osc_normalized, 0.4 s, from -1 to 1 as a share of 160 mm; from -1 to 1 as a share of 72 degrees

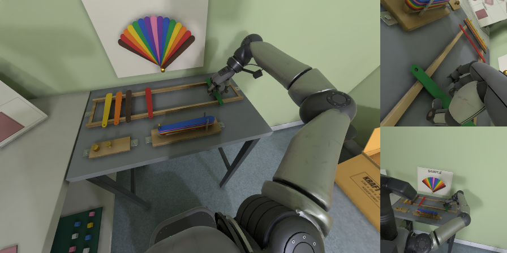R 510 -290 17, 0 0 -100, 10 100 0, 15, tips 14 20 91, 14 59 92, 6 36 62, -8 34 56. Base. Camera 121 -28 388, 58 -21 -79, -34 -94 0

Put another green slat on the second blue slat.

[-0.002, -0.002, -0.023, 0.000, 0.000, 0.000, 0.85, 0.005, 0.030, -0.001, 0.006, -0.052, 0.001, 0.000, 0.000, 0.000, 0.000, 0.000, 0.000, 0.000, 0.000, 0.000]
